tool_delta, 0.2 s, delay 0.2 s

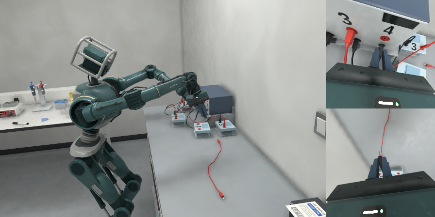R 183 519 1302, 34 94 -2, -94 34 7, 11. L 234 646 1710, 69 71 9, 13 0 -99, 11. Base. Camera 765, -2 34 94, 100 6 0

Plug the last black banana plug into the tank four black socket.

R500499501500500500489 L512500508500504499489 B500500500
